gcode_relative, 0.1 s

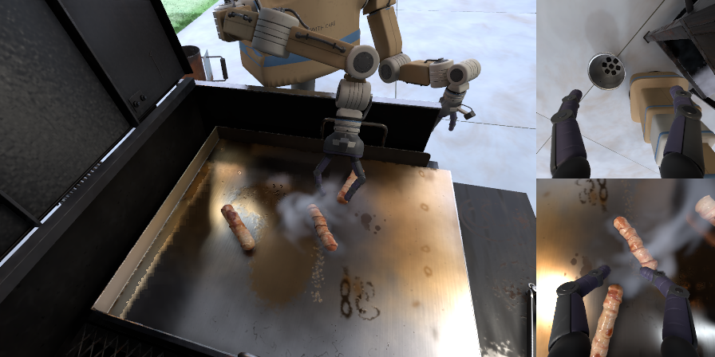R 575 -277 245, 40 -42 -82, -73 -69 -1, 43, tips 0 -30 146, 0 30 147. L 452 280 112, 0 0 -100, 0 -100 0, 126, tips 0 75 146, 0 -74 147. Camera 944 -624 806, -64 29 -71, 47 88 -6

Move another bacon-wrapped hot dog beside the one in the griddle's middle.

T1 G91 G1 X-9.3 Y19.2 Z-0.6 A1.6 B1.7 C-0.7 S43.7
